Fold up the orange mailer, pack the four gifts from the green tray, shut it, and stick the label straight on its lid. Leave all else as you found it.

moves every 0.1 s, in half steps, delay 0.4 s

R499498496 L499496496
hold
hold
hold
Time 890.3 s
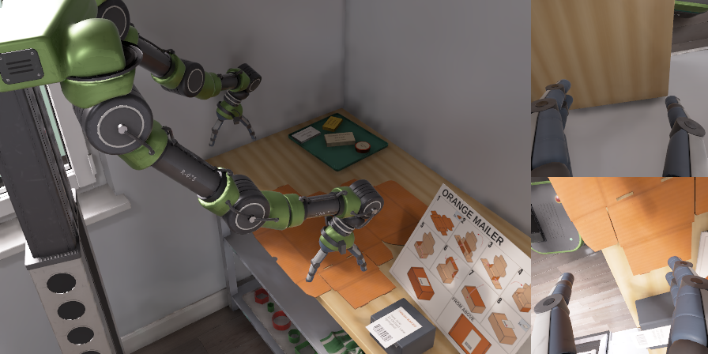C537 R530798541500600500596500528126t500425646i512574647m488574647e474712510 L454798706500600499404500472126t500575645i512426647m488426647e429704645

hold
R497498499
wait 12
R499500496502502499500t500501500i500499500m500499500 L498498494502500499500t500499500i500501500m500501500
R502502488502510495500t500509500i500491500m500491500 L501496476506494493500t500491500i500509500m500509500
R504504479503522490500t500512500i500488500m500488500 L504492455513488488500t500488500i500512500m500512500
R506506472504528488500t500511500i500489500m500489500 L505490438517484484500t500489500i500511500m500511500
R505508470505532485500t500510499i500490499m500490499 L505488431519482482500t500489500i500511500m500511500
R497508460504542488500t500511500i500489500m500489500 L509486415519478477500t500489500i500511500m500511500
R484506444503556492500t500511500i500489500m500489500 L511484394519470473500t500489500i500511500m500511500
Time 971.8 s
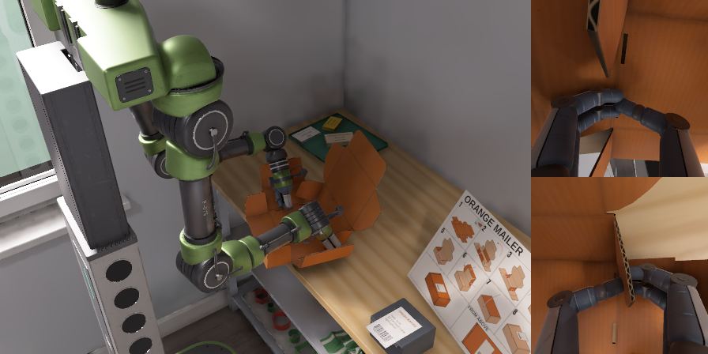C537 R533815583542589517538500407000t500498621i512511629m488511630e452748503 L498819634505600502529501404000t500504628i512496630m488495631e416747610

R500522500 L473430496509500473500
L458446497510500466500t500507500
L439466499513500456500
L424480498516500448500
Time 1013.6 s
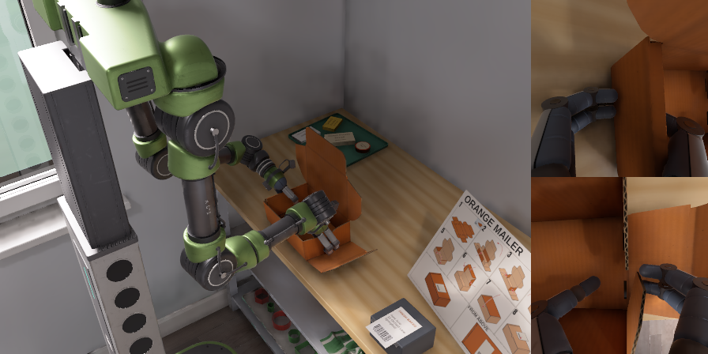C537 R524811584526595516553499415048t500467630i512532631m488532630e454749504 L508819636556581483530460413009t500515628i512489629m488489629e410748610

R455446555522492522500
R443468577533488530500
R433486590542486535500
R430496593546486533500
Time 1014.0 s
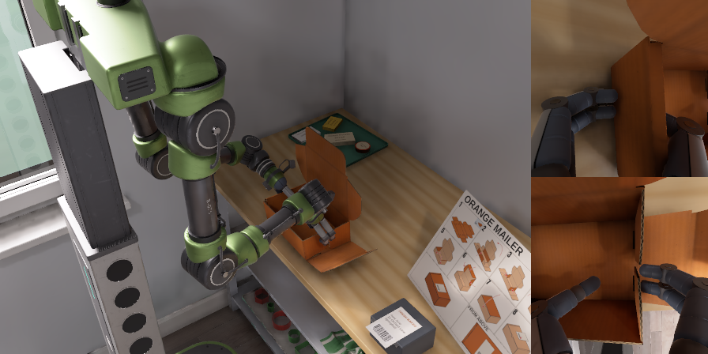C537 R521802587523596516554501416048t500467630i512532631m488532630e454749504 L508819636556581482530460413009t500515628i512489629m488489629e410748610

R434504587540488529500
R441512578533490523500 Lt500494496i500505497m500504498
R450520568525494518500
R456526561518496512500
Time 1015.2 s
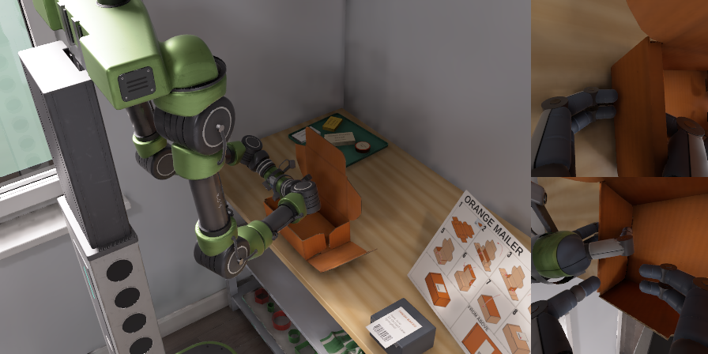C537 R496803622488582555556552435048t500467630i512532631m488532630e461748512 L508819636556581482530460413009t500515628i512490629m488489629e410748610

R498508501
R496518501
R496520501
R498518501
R499516498
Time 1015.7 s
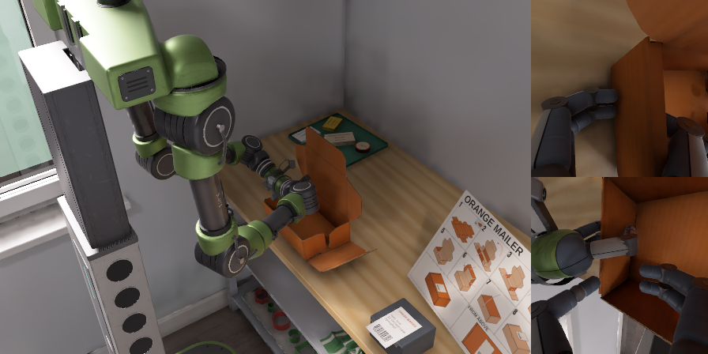C537 R495803622488582556556552435048t500467630i512532631m488532630e461748512 L508819636556581482530460413009t500515628i512490629m488489629e410748610

R499516496
R499516496
Rt500503499
Rt500505499 Lt500492495i500507497m500506498
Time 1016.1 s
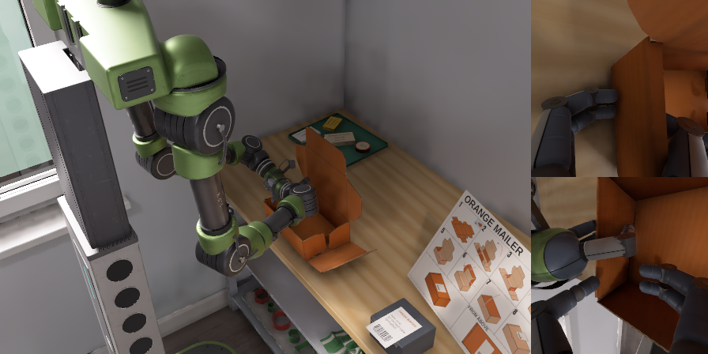C537 R495806623487582556556553436050t500466630i512532631m488532630e462748513 L508819636556581483530460413009t500515628i512489629m488489629e410748610

hold
Rt500507500
hold
Rt500508500
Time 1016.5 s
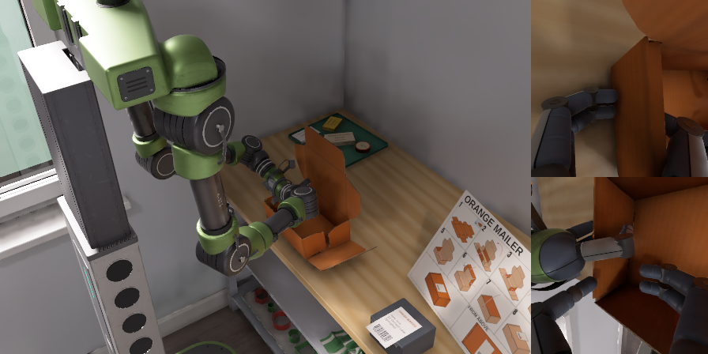C537 R495807623487581557555554436053t500463629i512532631m488532630e462748513 L507819636556581483530460413009t500515628i512489629m488489628e410748610

Rt500509500 Lt500493496i500506498m500505499
R499512496t500510500 Lm500504499
R500516494
R503518490t500510499 L500504496
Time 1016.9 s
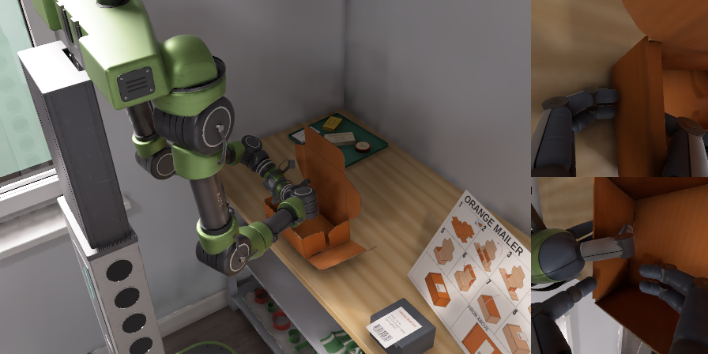C537 R495807623487581557555554436052t500463629i512532631m488532630e462748513 L507819636556581483530461413008t500515628i512490629m488490629e410748610

R503522490t500511499 Lt500493496
R504524488 Lt500494496i500505498
R504526488t500512498 L500504496m500504499
Rt500513498
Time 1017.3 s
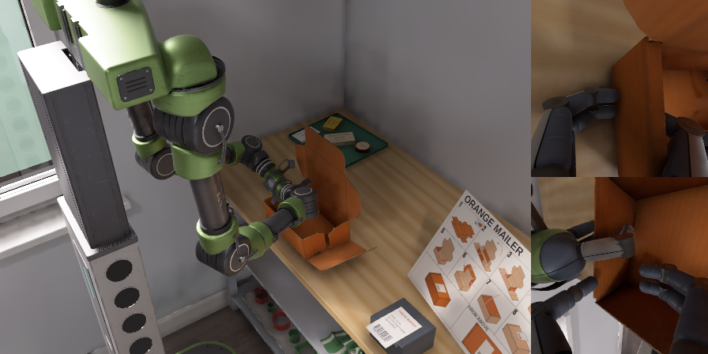C537 R495807623487581557555554437052t500464630i512532631m488532630e462748513 L507819636556581483530461413009t500515628i512490629m488490629e410748610

Rt500515497
Rt500516497
Rt500517496
Rt500518496
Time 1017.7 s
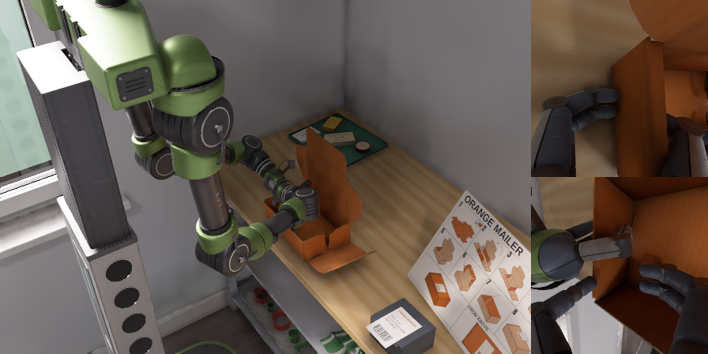C537 R496807622486580558555555437054t500462631i512532631m488532630e462748513 L508819636556581484531461413009t500516628i512490629m488489629e410748610

Rt500519496
Rt500519496
Rt500520495
hold
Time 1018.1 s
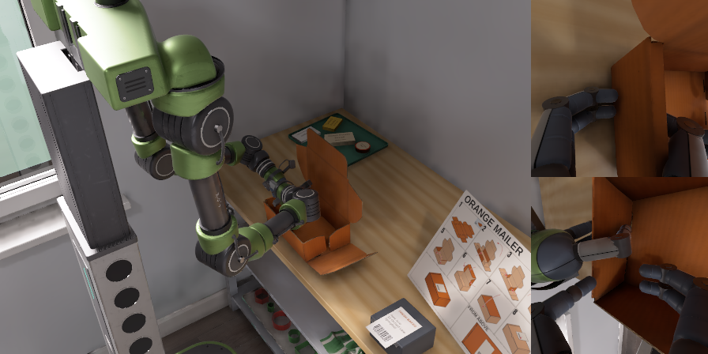C537 R496807622486580558555555437053t500462630i512532631m488532630e462748513 L508819636556581484531462413009t500516628i512490629m488489629e410748609

R501528491t500521495
R503530490t500521495
R504534488t500522495 L501504497t500492496i500506498
R504536488
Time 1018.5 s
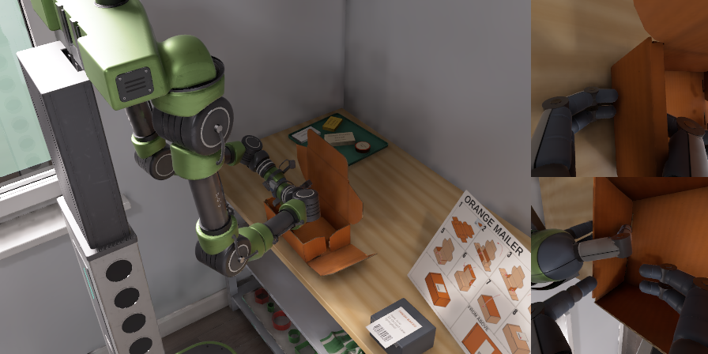C537 R496807622486580558555555437052t500463630i512532631m488532630e462748513 L508819636556581484531462413009t500516628i512490629m488489629e410748609

R504536488t500523494
Rt500524494
R503536490
Rt500525493
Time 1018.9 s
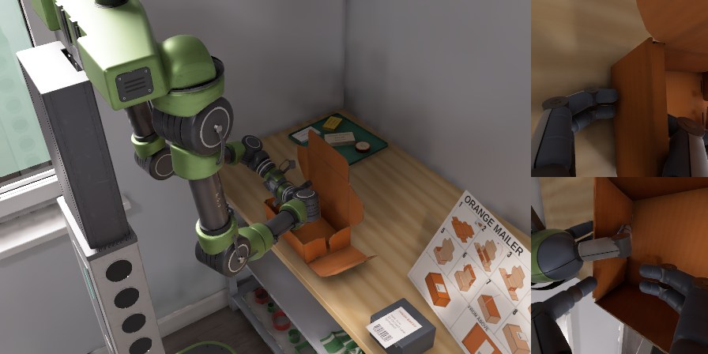C537 R496807621486580559555555437052t500463630i512532631m488532630e462748513 L508819636556582484531462413010t500516628i512489630m488489629e410748609

Lt500494495
hold
Lt500494496i500505498
Rt500525492
R503534490 Lt500493495i500506497
R503532490t500526492 Lt500492495
R503528490
R504524490t500526491
R504522488
R504518488
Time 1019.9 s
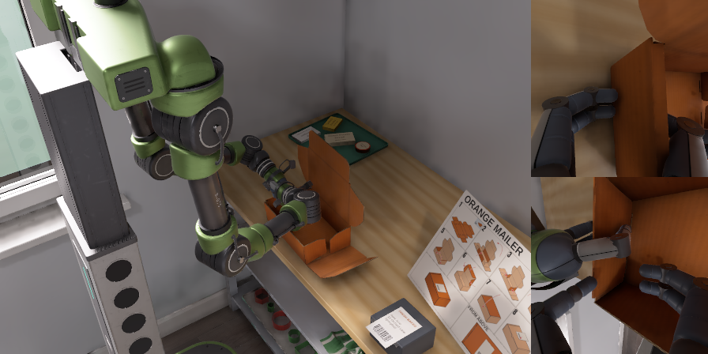C537 R496807621486580559555556438053t500463630i512532631m488532630e462748513 L508819636556582484531462413010t500516628i512489630m488488629e410748609

R504516488
R504514488
R504514488
Rt500523491
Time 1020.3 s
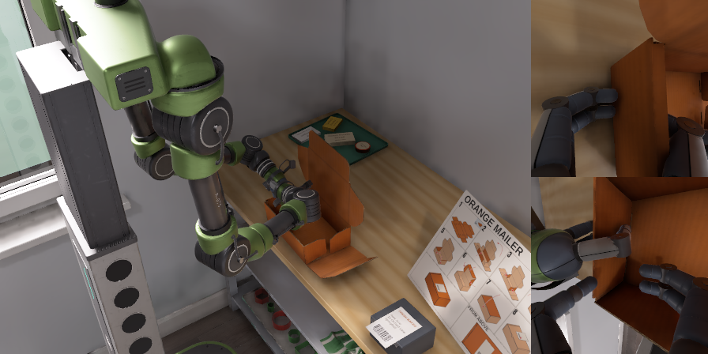C537 R496807621486580558555555437052t500464630i512532631m488532630e462748513 L508819636555582484531462413010t500516628i512489630m488489629e409748609

hold
hold
R503512492t500520491
R500510496 L498506501
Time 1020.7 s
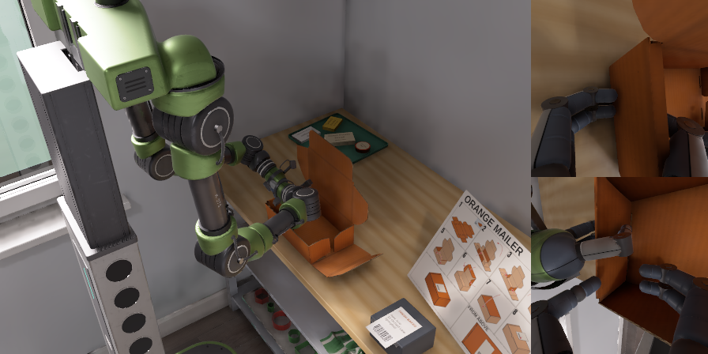C537 R496806621487581557555554436047t500468629i512532631m488532630e461748513 L508819635555582485532462413010t500516628i512489629m488489629e409748609

R499506498t500519492
R497502499 L498508501
R500496496
R501492493t500514494
R501494493t500505498
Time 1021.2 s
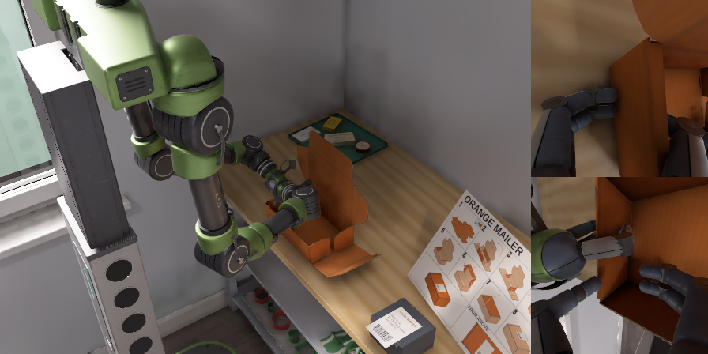C537 R496806621487581557555553436045t500470629i512532631m488532630e461748513 L508819635555582485532462413010t500516628i512489629m488489629e409748609

Rt500487505
Rt500483506
Rt500485505
hold
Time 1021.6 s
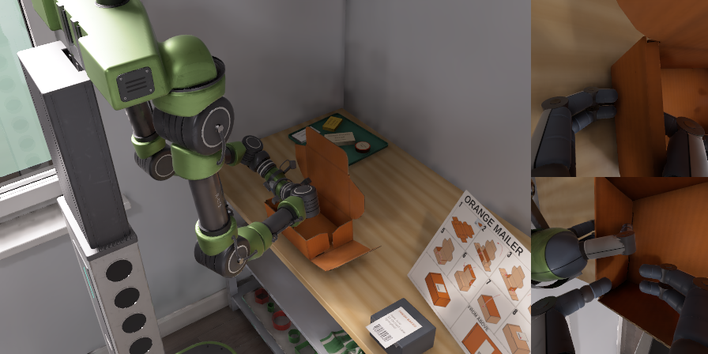C537 R496805621488582556555552435030t500485623i512532631m488532630e461749512 L508819636556582484531461413008t500515628i512490629m488490629e409748609

hold
hold
hold
R498502501
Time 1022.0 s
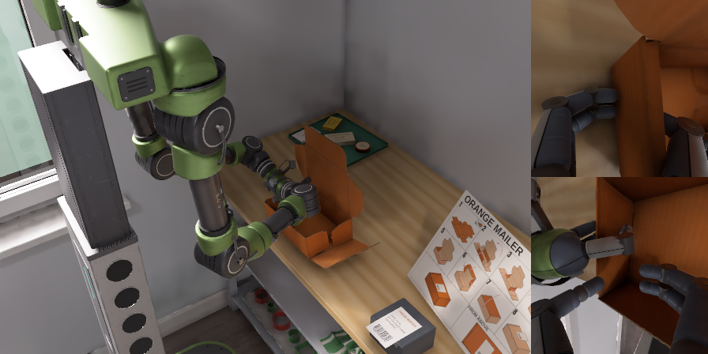C537 R496804621488582556556552435046t500469629i512532631m488532630e461749512 L508819636556581483530461413008t500515628i512489629m488490629e410748609

R497504503
R497506503
R498508501
R499508498
R501508497
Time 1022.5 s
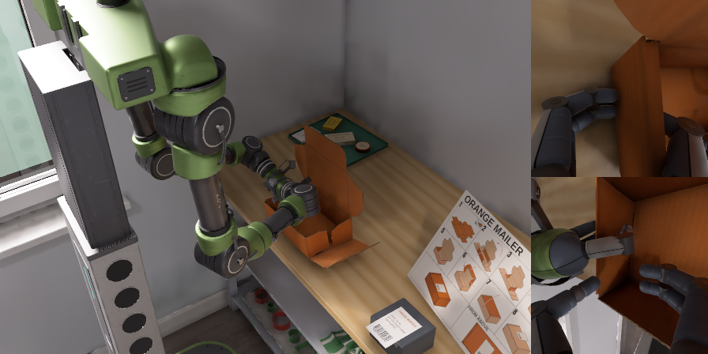C537 R496805621488582556556552435048t500467629i512532631m488532630e461748512 L508819636556581483530460413008t500515628i512490629m488490629e410748609

R503508497
R502508495 Li500505499
R502508495
R500508496
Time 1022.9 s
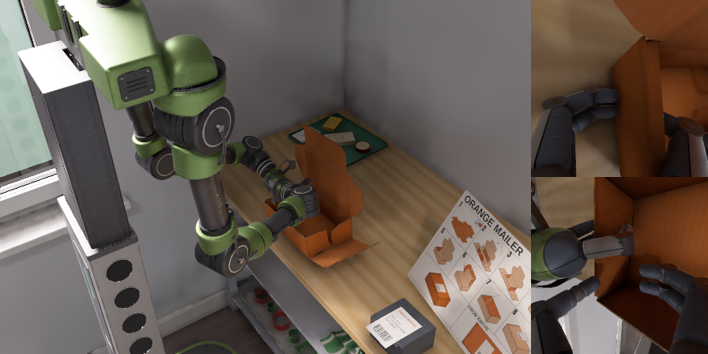C537 R496806621488582556556552436048t500467629i512532631m488532630e461748513 L508819636556581483530460413008t500515628i512490629m488490629e410748609

hold
hold
hold
R502486495t500496506i500504506m500504506
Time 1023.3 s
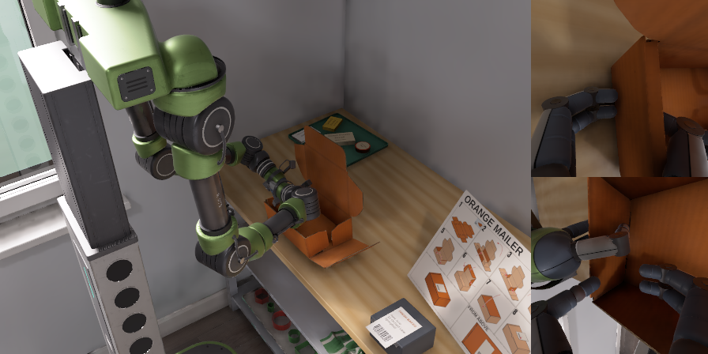C537 R496808621488582556556552435048t500467629i512532631m488532630e461748513 L508819636556581483530460413008t500515628i512490629m488490629e410748609

R504474490t500488516i500508515m500508515
R504466488494502496500
R501466487486504493500
R497468488477506490500i500504504m500504504
R496470489473508487500m500503502
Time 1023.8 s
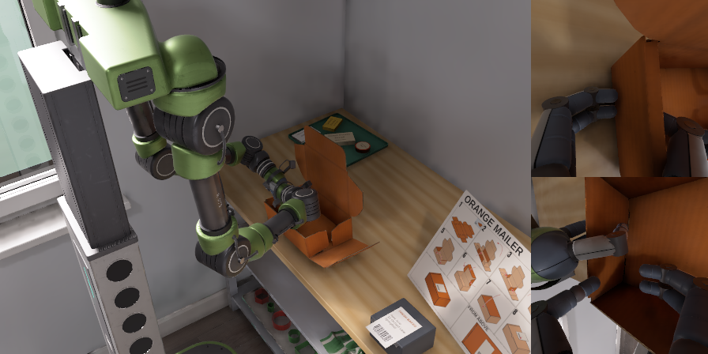C537 R496807620488582556556552436053t500465632i512534634m488535633e461748512 L508819636556581483530460413008t500515628i512490629m488490629e410748609

R495478493479506491500 Lt500494497i500504499
hold
Lm500502499
hold
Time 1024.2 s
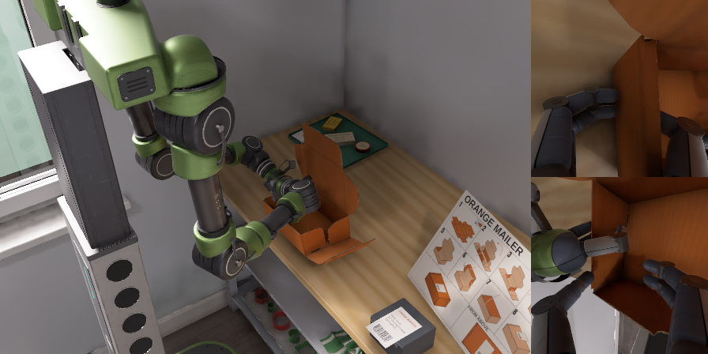C537 R497801618492587549556544430071t500455645i512542646m488543646e459749510 L508819636557581483530461413008t500515627i512490629m488490629e410748609

hold
R498502501
R497506503
R495508504
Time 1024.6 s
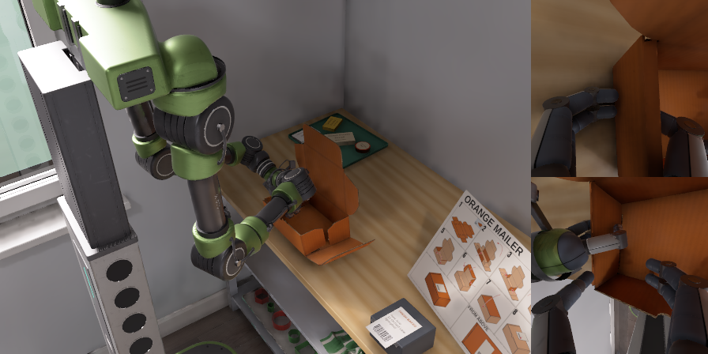C537 R496799617496590542556537426072t500455645i512544647m488544647e459749510 L508819636557581483530461413008t500515628i512490629m488490629e410748609

R496510506
R495512504
R496512501
R499510498
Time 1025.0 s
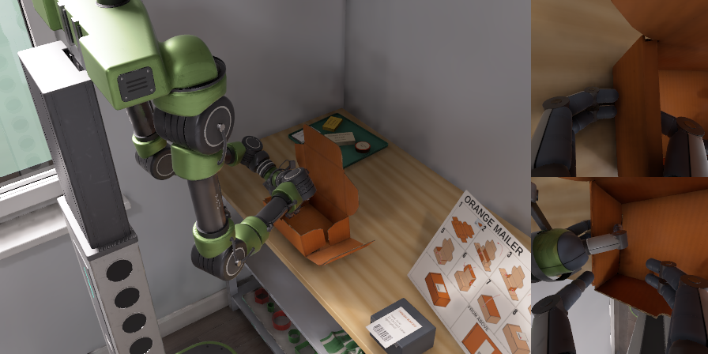C537 R496800618496590542556537426072t500455645i512544647m488544647e459749510 L508819636557581483530461413008t500515628i512490629m488490629e410748609

R501510497
R501510497
R501508497499500498500
hold
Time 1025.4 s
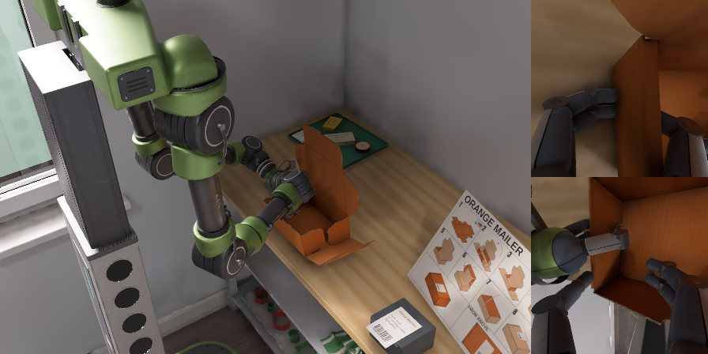C537 R496802619496590542556537426072t500455645i512544647m488544647e460749511 L508819636557581483530461413008t500515628i512490629m488490629e410748609

hold
hold
R499496498
R497488499t500503500
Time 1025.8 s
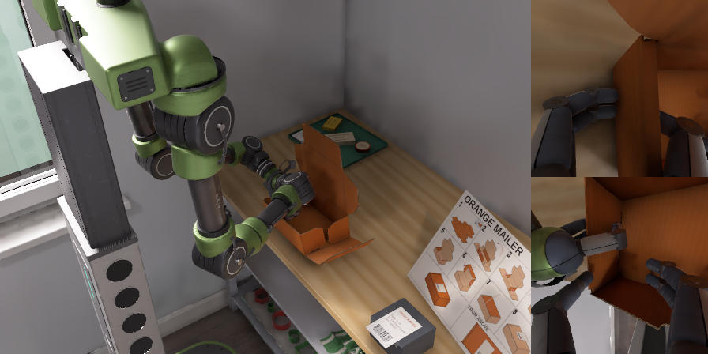C537 R496803618496590543556538426074t500454645i512544647m488544647e460749511 L508819636557581483530461413008t500515627i512490629m488490629e410748610

R495488504
R493492509t500501500
R493500509
R496506506t500499500
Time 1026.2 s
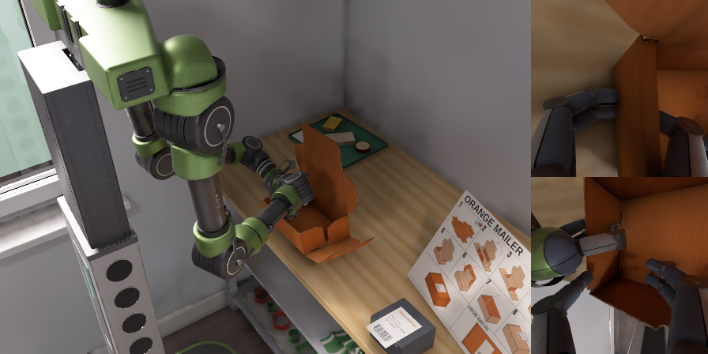C537 R496803618496590543556537426073t500454645i512544647m488544647e460749511 L508819636557581483530461413008t500515627i512490629m488490629e410748610

R498510501
R499512498
hold
hold
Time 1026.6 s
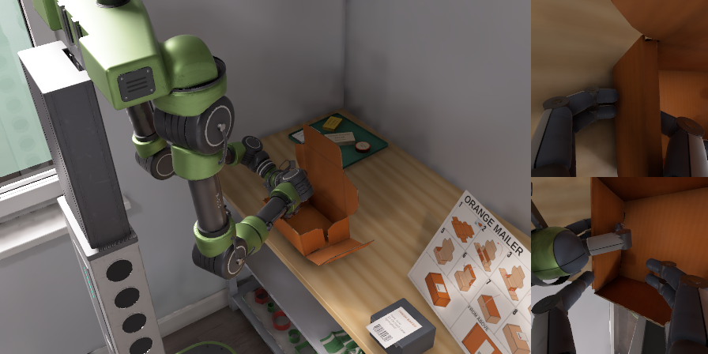C537 R495802620497591542556537426072t500456645i512544647m488544647e460749511 L508819636557581483530461413008t500515627i512490629m488490629e410748609

hold
R500506496t500502501
R502508495t500503501
R503510492
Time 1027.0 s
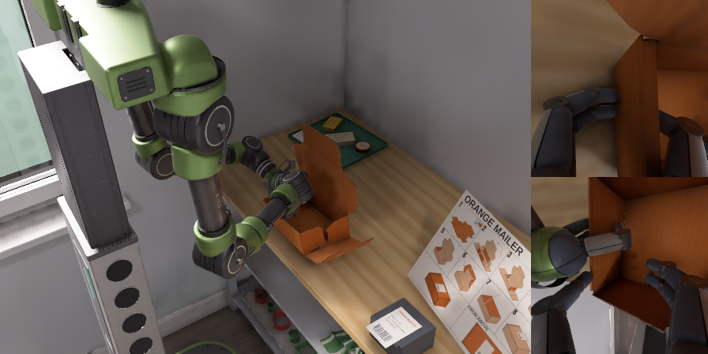C537 R495803620496590543556537426074t500453645i512544647m488544647e460749511 L508819636557581483530461413008t500515627i512490629m488490629e410748610

R503512490
R503514490t500505501
R503514490t500507500
R503514490
R501514493t500509500
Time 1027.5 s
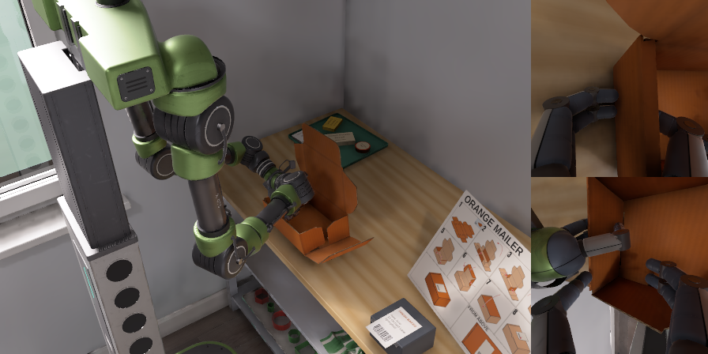C537 R496803619496590543556538426076t500452645i512544647m488544647e460749511 L508819636557581483530461413008t500515627i512490629m488490629e410748610

Rt500510501
Rt500511501
Rt500512501
Rt500513500
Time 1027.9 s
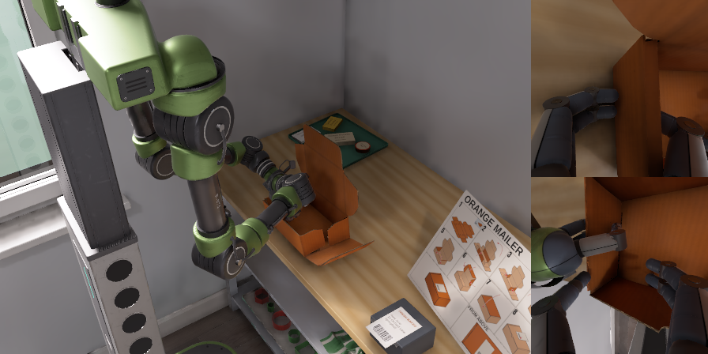C537 R496804618496590544556539427077t500450645i512544647m488544647e460749511 L508819636557581483530461413008t500515628i512490629m488490629e410748610

Rt500514500
Rt500514500
Rt500514500
R499518496t500514500
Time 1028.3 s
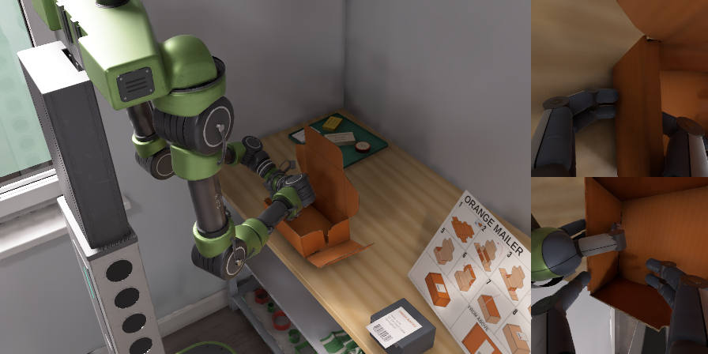C537 R496804618496590544556539427076t500451645i512544647m488544647e460749511 L508819636557581483530461413008t500515628i512490629m488490629e410748610

R499522496t500514500
R499526496t500514500
R500528496
Rt500515501
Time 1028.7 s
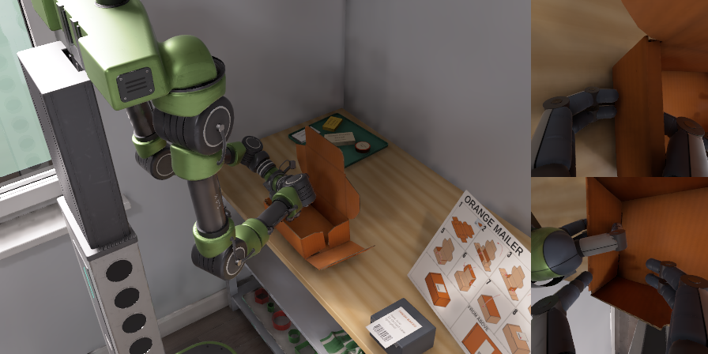C537 R496804618495589544556539427074t500453645i512544647m488544647e460749511 L508819636556581483530461413008t500515628i512490629m488490629e410748610

hold
Rt500516501
Rt500517501
Rt500518500
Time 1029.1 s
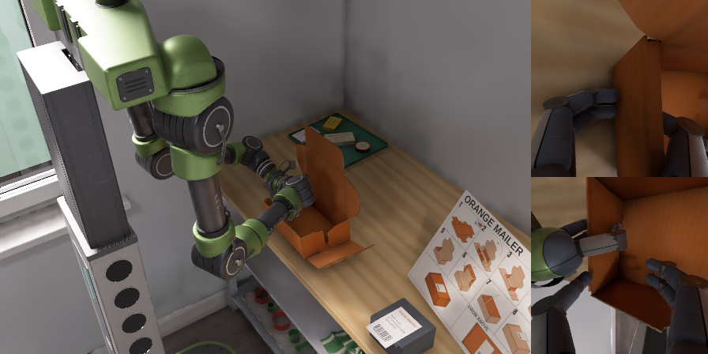C537 R496804618495589546556540427075t500453645i512544647m488544647e460749511 L508819636557581483530461413008t500515628i512490630m488490629e410748610

Rt500519500
hold
Rt500519500
R500528496t500520500
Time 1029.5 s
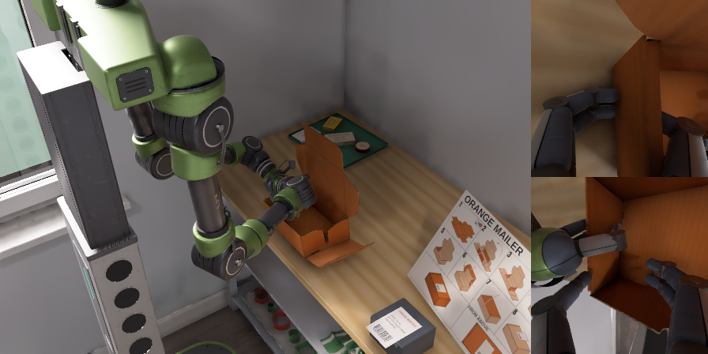C537 R496804618495589546556541428076t500452645i512544647m488544647e460749511 L508819636557581483530461413008t500515628i512490630m488490629e410748610

R499530496
R500532494 Lt500495497
R500534494t500521499
Lt500496498
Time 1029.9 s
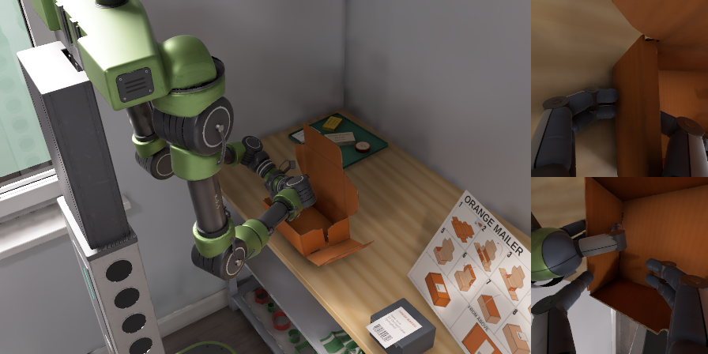C537 R496804619495589546556541428074t500453646i512544647m488544647e460749511 L508819636557581483530461413008t500515628i512490630m488490629e410748610

Rt500523499 Li500505498m500502500
hold
Rt500525499
Rt500525498
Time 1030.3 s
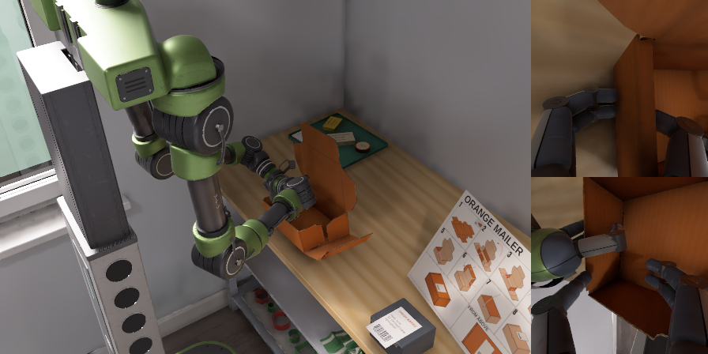C537 R496805619495588547555542428076t500451646i512544647m488544647e460749511 L508819636557581483530461413007t500514627i512490630m488490629e410748610

Rt500526498
Rt500527498 Lt500497498i500504498
Lm500501499
R501528491t500527498 Lt500496499i500505498m500502500
R501520491t500528497
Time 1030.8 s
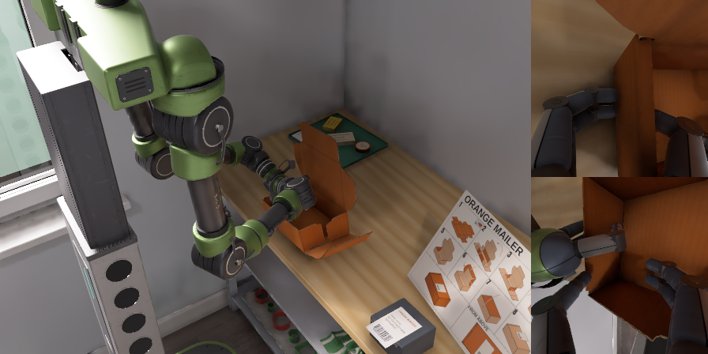C537 R496805619494588547555542428076t500452645i512544647m488544647e460749511 L508819636557581483530461413007t500515628i512490630m488490629e410748610

R501512491t500528497
R500506494t500527497
R501502493 L497506499501498502500t500495497
R503498492489502494500 L498506501503496503500i500503499m500502500
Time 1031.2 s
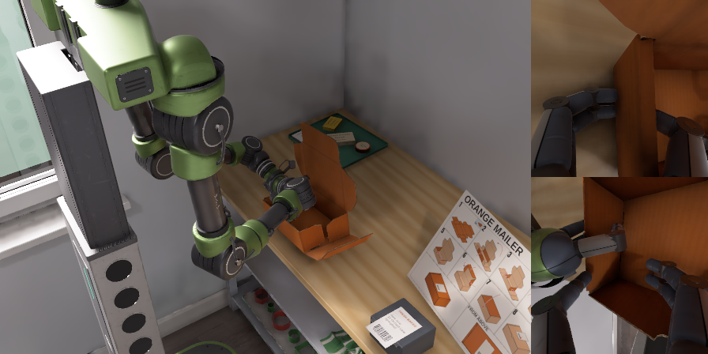C537 R496804619494588547555542428074t500453645i512544647m488544647e460749511 L508819636557581483530461413008t500515628i512490630m488491629e410748610

R504492490489502494500t500518498 L498506501506496504500t500495498m500501500
R506486487489502494500t500515498 L496504501508494503500i500502499
R505484485489502494500t500511499 L496504501508494503500
R503480486491502495500t500501500 L496504501506494504500t500495497m500502500
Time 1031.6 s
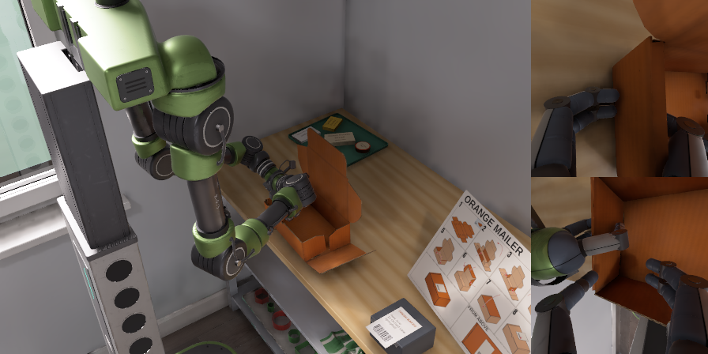C537 R496802618495589545556539427065t500463645i512544647m488544647e459749510 L508819635556582485531462413009t500516629i512491630m488490630e409748609

R503476490494502496500t500484502 L498504501506494504500t500496498
R503476490494500496500t500481501 L498504501509494505500m500501500
R503476490494500496500 L497504499509494505500
R503476490494500496500t500492500 L497504499509494505500
